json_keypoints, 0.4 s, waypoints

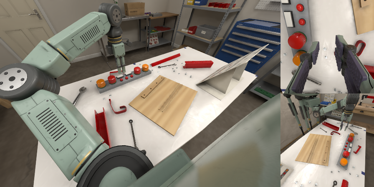R 705 -167 196, 1 0 -100, -100 -6 -1, 31. Base. Head -29 48. Camera 225 -38 506, 59 -32 -74, -48 -88 0
{"arm": {"points": [703.6, -167.0, 315.9, 730.6, -165.3, 196.2, 679.6, -168.3, 195.6]}, "base": [0.0, 0.0, 0.000], "head": [-0.504, 0.834]}

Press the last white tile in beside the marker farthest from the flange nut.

{"arm": {"points": [688.1, -164.1, 319.7, 713.5, -162.3, 199.7, 662.5, -165.3, 199.8]}, "head": [-0.502, 0.833]}
